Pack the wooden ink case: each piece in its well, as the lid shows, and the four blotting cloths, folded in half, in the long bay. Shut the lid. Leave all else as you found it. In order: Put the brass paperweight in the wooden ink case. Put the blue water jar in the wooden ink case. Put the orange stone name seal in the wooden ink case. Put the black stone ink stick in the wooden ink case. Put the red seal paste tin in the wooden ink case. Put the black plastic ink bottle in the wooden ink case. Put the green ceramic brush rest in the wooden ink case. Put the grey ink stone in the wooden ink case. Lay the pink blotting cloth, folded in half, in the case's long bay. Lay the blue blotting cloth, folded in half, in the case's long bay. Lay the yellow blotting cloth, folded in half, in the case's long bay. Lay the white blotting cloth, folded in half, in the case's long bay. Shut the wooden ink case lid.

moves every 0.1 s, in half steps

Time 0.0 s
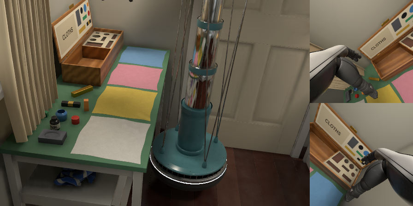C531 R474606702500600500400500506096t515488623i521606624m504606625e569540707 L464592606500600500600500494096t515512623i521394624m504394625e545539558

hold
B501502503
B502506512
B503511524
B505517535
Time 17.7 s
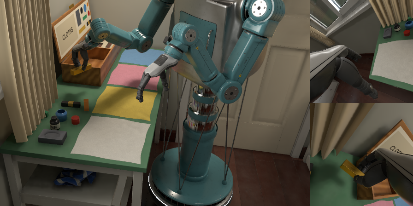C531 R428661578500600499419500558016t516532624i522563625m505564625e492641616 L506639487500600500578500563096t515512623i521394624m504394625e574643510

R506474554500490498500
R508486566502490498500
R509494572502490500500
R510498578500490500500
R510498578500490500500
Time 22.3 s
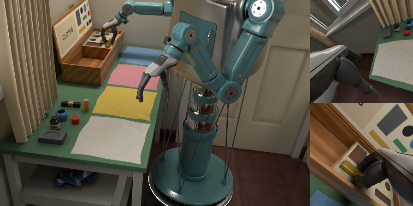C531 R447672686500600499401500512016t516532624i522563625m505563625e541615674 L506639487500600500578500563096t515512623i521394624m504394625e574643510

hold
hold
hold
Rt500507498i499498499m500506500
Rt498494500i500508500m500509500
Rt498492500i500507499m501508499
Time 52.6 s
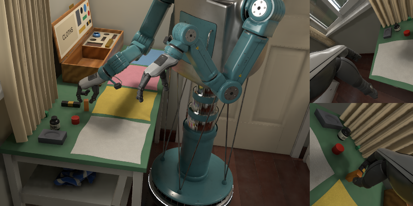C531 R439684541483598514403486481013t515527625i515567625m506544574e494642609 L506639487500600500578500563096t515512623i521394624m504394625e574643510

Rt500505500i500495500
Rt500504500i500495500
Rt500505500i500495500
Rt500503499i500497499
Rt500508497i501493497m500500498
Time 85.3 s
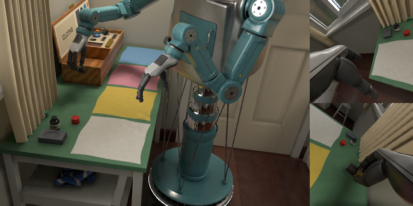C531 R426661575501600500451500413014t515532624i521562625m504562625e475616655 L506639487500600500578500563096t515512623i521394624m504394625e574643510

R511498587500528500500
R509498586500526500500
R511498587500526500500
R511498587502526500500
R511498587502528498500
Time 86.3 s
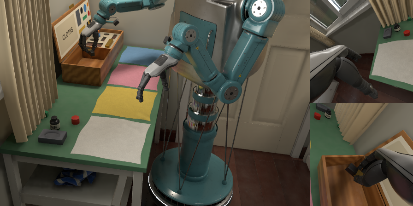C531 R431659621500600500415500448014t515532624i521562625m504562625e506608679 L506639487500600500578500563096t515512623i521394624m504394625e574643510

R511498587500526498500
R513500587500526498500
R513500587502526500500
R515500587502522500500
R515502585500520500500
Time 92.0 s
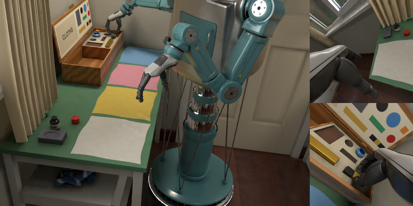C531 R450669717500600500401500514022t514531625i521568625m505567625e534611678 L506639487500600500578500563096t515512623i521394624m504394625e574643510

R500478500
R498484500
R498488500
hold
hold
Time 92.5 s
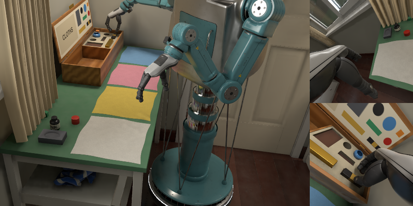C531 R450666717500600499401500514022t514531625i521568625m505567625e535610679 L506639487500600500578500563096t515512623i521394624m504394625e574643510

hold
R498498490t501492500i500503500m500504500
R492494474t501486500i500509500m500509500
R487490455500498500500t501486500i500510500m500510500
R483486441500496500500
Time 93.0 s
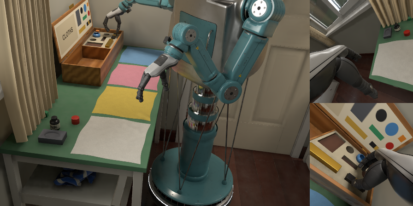C531 R448664710500600500401500514043t515518625i521576625m504576625e536610678 L506639487500600500578500563096t515512623i521394624m504394625e574643510

R479482426500496500500
R475480415500494500500
R473480411500494500500t500499500
R472480409500494500500
R474480409500494500500
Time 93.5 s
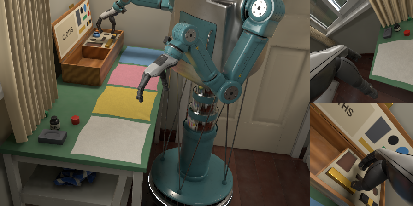C531 R442659688500600501400500509047t515516625i521578625m504578625e537611677 L506639487500600500578500563096t515512623i521394624m504394625e574643510

R476480409500494500500
R480486408500492500500
R482492408500490500500
R486496407498490500500
R491500405498488500500
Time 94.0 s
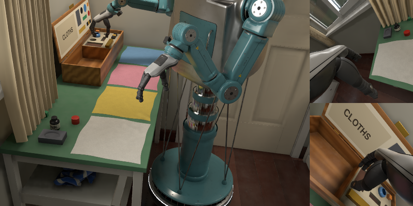C531 R438656666500600501400500502047t515516625i521578625m504578625e533615676 L506639487500600500578500563096t515512623i521394624m504394625e574643510

R493502404500486500500
R493502404502486500500
R493502404500486500500
R493502404500486500500
R493504404500486500500
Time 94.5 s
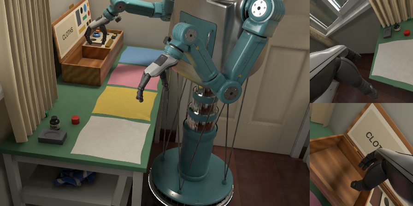C531 R436657638500600502401500489047t515516625i521578625m504578625e525620673 L506639487500600500578500563096t515512623i521394624m504394625e574643510

R493502404500486500500
R493502404500486500500
R492502406500486500500
R494504406500486500500
R495502404500486500500
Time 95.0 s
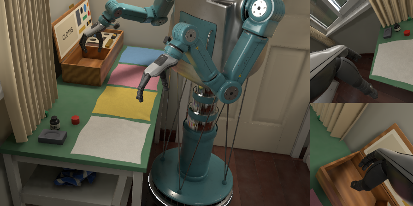C531 R434658613499600503403500476047t515516625i521578625m504578625e511625668 L506639487500600500578500563096t515512623i521394624m504394625e574643510

R493502404500486500500
R493502404500486500500
R492502406500486500500
R493502404500486500500
R493504404500486500500
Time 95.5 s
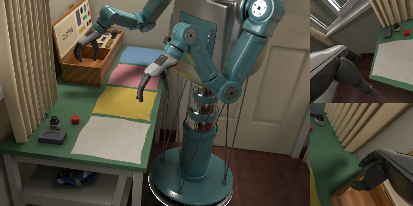C531 R433658587499600504407500464047t515516625i521578625m504578625e495630655 L506639487500600500578500563096t515512623i521394624m504394625e574643510

R495506404500486500500
R496510406500488500500
R496514406500490500500
R498518407500490500500
R498522407500488502500
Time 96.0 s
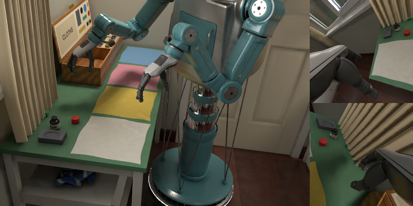C531 R432662562499600505411501455047t515516625i521578625m504578625e486635636 L506639487500600500578500563096t515512623i521394624m504394625e574643510

R500524407500488502500
R500524407500490502500
R500524407500490500500
R498524407500490500500
R498524407500490502500
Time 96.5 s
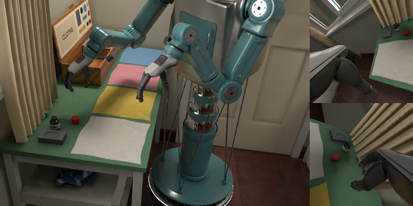C531 R432669538498600505415501447047t515516625i521578625m504578625e483637615 L506639487500600500578500563096t515512623i521394624m504394625e574643510

R500524407500490502500
R500528411500490502500
R499532419500490502500
R499540441e493484456
R499546465e487486478
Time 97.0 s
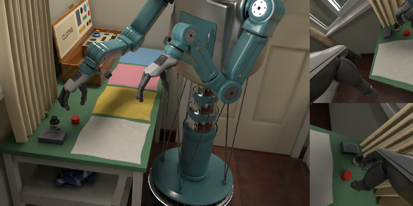C531 R432676519496600506420501440047t515516625i521578625m504578625e482634597 L506639487500600500578500563096t515512623i521394624m504394625e574643510

R499540484500500500500e493492491
R499528492
R501514496
hold
hold
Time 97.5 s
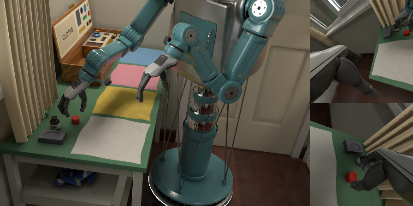C531 R432682516496600506420501440047t515516625i521578625m504578625e481633595 L506639487500600500578500563096t515512623i521394624m504394625e574643510

hold
hold
R500504500
R500506500
R500510500
R500512500
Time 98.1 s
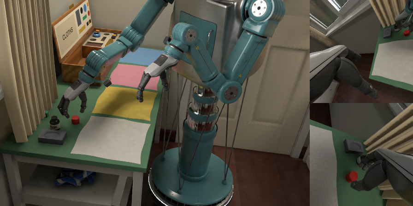C531 R432684516496600506420501441047t515516625i521578625m504578625e482633595 L506639487500600500578500563096t515512623i521394624m504394625e574643510

R502512500
R502512500
R502512500
R500512498498500500500
R500512498
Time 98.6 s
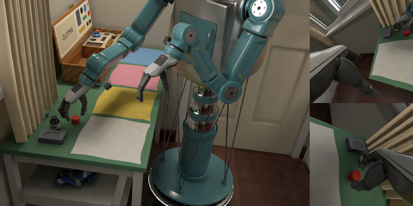C531 R432687516496600506420500440047t515516625i521578625m504578625e482634595 L506639487500600500578500563096t515512623i521394624m504394625e574643510

R500512500
R500510500
R500510500500500502500
R500510500
R502510500
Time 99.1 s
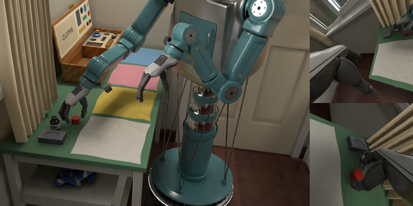C531 R432690516496600505420500441047t515516625i521578625m504578625e483634595 L506639487500600500578500563096t515512623i521394624m504394625e574643510

R500506500
R500502500
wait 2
Rt500506500i500495500m500495500
hold
Rm500495500
Rt500505499i500496500m500495500
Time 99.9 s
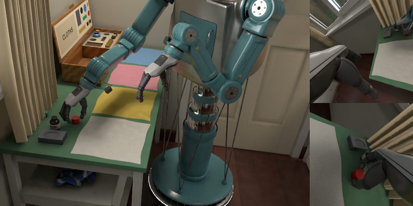C531 R432690516496600505420500441039t515520625i521574625m504574625e483634595 L506639487500600500578500563096t515512623i521394624m504394625e574643510

Rt500505499i500496500m500495500
Rt500504500m500495500
Rt500503500i500496500m500495500
Rt500503500i500496500m500495500
Rt500499500m500498500
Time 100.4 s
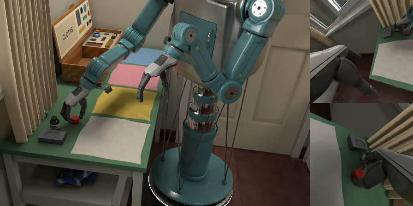C531 R432690516496600505420500441027t515525624i521568625m505567626e483634595 L506639487500600500578500563096t515512623i521394624m504394625e574643510

Ri500496500m500501500
Rt500504499i500499500m500498499
Rt501511498i500497499m500496499
Rt501513497i500496498
Rt501510498i500496499
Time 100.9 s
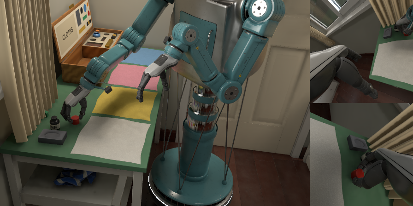C531 R432690516496600505420500441025t516526624i521567625m504566626e483634595 L506639487500600500578500563096t515512623i521394624m504394625e574643510

Rt500510498i499494499
Rm500495498
hold
hold
R500490502
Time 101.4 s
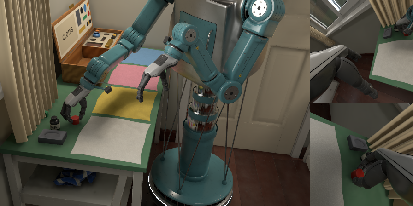C531 R432690516496600505420500441025t515526624i521567625m504566625e483634595 L506639487500600500578500563096t515512623i521394624m504394625e574643510

R499476504500502500500
R499458506500504500500
R501442506500504500500
R501428508500506500500
R500420512500508498500t500511497
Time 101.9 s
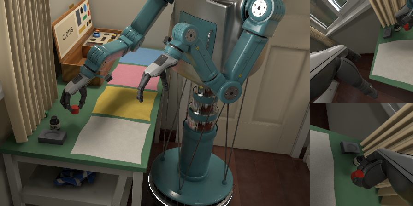C531 R432678518496600505418499443024t515526624i521565625m504566625e482634597 L506639487500600500578500563096t515512623i521394624m504394625e574643510

R500420516500508498500t500512497i500495498
R501426522502506500500t500514496i500494498m500494498
R500442536502508500500m500493498e484496524
R500460553500510500500
R501478569500510498500
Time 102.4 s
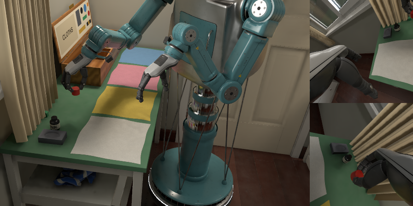C531 R432661528496600505413499450023t515527624i521565625m504567626e479633602 L506639487500600500578500563096t515512623i521394624m504394625e574643510

R502490579500512498500
R501496585502512500500
R501498587502512500500
R501498587500510500500
R501498587500512498500t500511498i500495499
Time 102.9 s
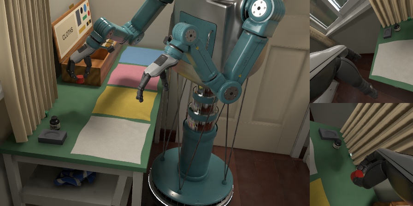C531 R432660550497600506409500459023t515527624i521565625m504567626e481636620 L506639487500600500578500563096t515512623i521394624m504394625e574643510

R501498587500512498500t500509498i500497499m501494498
R501498585502512500500t500511498i500495499m501493498
R501498585502510500500t499509498i500497499m501494498
R501496587502512500500e517482575
R501496587500512500500
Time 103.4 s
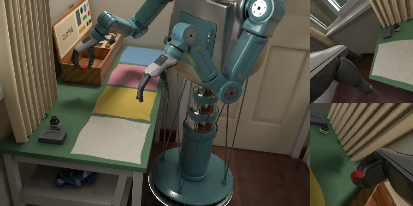C531 R432659573498600506405500469024t515527624i521565625m504567626e486633640 L506639487500600500578500563096t515512623i521394624m504394625e574643510

R501498587500512498500t500510497
R501498587500510498500t500511497i499496499
R501498587502510500500t500513497i499495499
R501498587502512500500m500493497
R501498587502512500500t500514496i500494498m500492497
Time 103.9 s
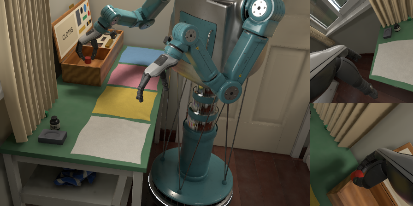C531 R433658594499600506402500478024t515527624i521565625m504567626e494627658 L506639487500600500578500563096t515512623i521394624m504394625e574643510

R501498587500512500500
R503498587500512500500
R503498587502512500500
R501498587502512500500
R501498587500512500500
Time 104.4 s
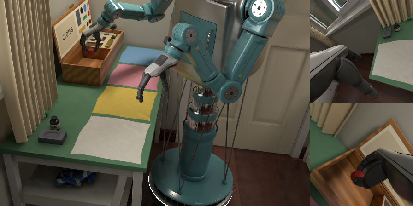C531 R433658619499600506401500490023t515527624i521565624m504567625e507621670 L506639487500600500578500563096t515512623i521394624m504394625e574643510

R503500587500510500500
R504500588502510500500
R505500586502512500500
R505502586500512500500
R506504588500512500500
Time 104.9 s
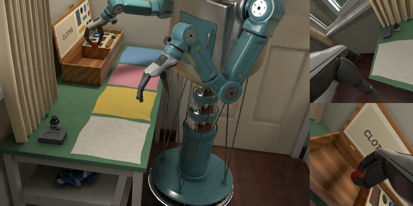C531 R434658642500600506400500500023t515527624i521565624m504567625e520617675 L506639487500600500578500563096t515512623i521394624m504394625e574643510

R506502588502512500500
R505502586502512500500
R505502586502510500500
R506502588500510500500
R506502588500512500500
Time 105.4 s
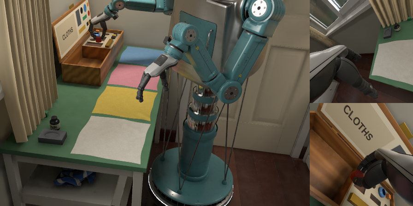C531 R435658666501600506400500510023t515527624i521565624m504567625e529613678 L506639487500600500578500563096t515512623i521394624m504394625e574643510

R505504586502512500500e515480510
R505504586502512500500
R504502588500512500500t500511497i500496499
R506502588500512500500t500513497i499495499
R506502588502510500500
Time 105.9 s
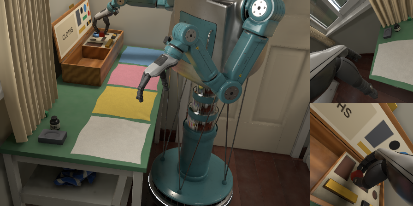C531 R436659686501600506402500519024t515527624i521565624m504567625e532609680 L506639487500600500578500563096t515512623i521394624m504394625e574643510

R505500586502510500500e494508497
R505500586500512500500e489514494
R505504586500512500500
R505504586502510500500
R505510584502510500500
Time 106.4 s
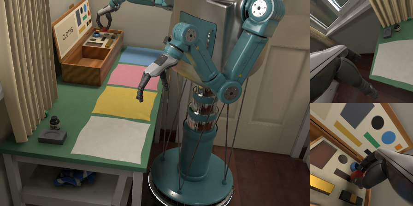C531 R437660709502600506404500529024t515527624i521565625m504567625e529609680 L506639487500600500578500563096t515512623i521394624m504394625e574643510

R504520576502508500500
R503530561
R503534545502502500500
R502530529
R501520516
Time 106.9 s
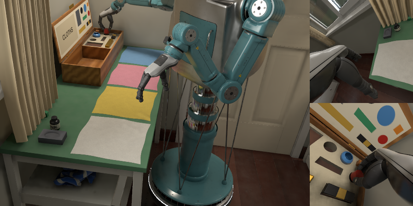C531 R438667724502600507405500532024t515527624i521565625m504567625e523609681 L506639487500600500578500563096t515512623i521394624m504394625e574643510

R501510508
hold
hold
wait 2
R498502498
R496504497498500500500
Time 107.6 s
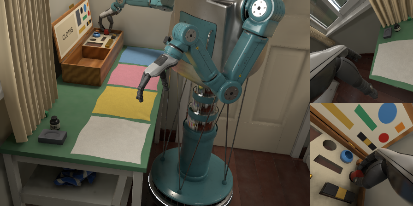C531 R438669725502600507405500532024t515527624i521565625m504567625e522609680 L506639487500600500578500563096t515512623i521394624m504394625e574643510

R496506497
R498506500
R500506500
R500506500
R500508500
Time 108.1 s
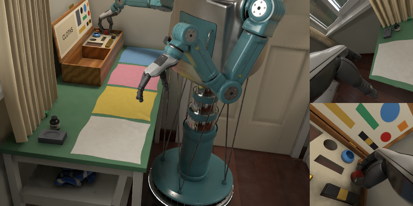C531 R437670724502600506405500532024t515527624i521565625m504567625e521610680 L506639487500600500578500563096t515512623i521394624m504394625e574643510

R500508500
R500506500
R500506500
R500506500
R500506500
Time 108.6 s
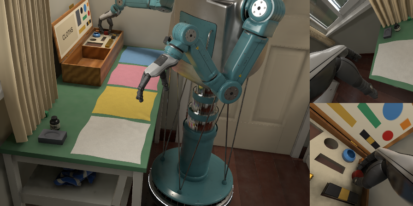C531 R437672724502600506405500532024t515527624i521565625m504567625e520611680 L506639487500600500578500563096t515512623i521394624m504394625e574643510

hold
R500500500
hold
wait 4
Rt499512497
Rt499506499i500498500m500497499
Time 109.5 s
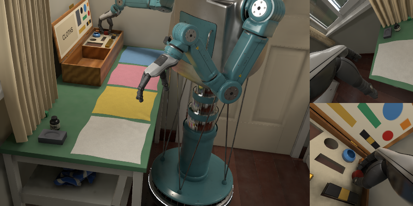C531 R437672724502600506405500532024t515527624i521565625m504566625e520611680 L506639487500600500578500563096t515512623i521394624m504394625e574643510

Rt500499500i500501500m500501500
hold
Rt500498500i500502500m500502500
Rt500498500i500502500m500502500
Rt500497500i500503500m500503500
Rt500498500
Ri500502500
hold
Ri500502501
hold
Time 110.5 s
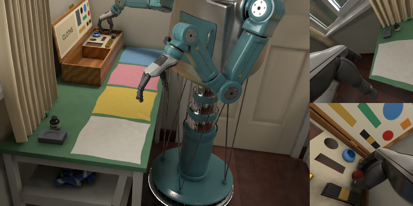C531 R437672724502600506405500532033t515523624i521570625m504571625e520611680 L506639487500600500578500563096t515512623i521394624m504394625e574643510

hold
R500496500
R500490498
R500482498
R502476498
R503470492
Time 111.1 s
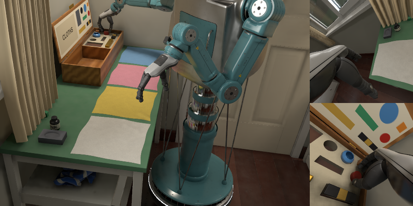C531 R437668724502600506405500532034t515522624i521571626m504571625e522609680 L506639487500600500578500563096t515512623i521394624m504394625e574643510

R504466485
R505466479
R506466477
R505470479
R507476481
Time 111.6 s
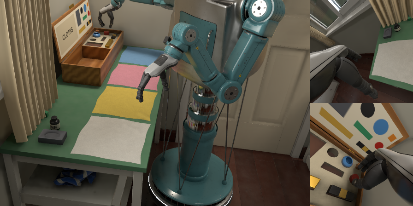C531 R439660719502600507405500532034t515522624i521571626m504571625e527607681 L506639487500600500578500563096t515512623i521394624m504394625e574643510

R504482485
R502488490
hold
R500498498
hold
